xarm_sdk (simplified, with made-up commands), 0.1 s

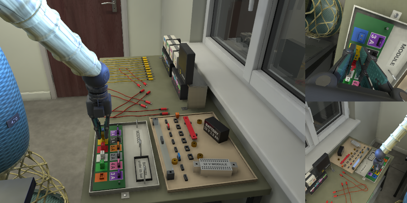R 495 72 59, -1 0 -100, 95 31 0, 12. Base. Camera 804 -603 620, -15 84 -51, 98 18 0
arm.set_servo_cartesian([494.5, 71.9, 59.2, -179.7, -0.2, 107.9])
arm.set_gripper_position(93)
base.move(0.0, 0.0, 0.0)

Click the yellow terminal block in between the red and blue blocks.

arm.set_servo_cartesian([494.7, 71.8, 57.0, -179.7, -0.2, 107.9])
arm.set_gripper_position(0)
base.move(0.1, 0.0, 0.0)
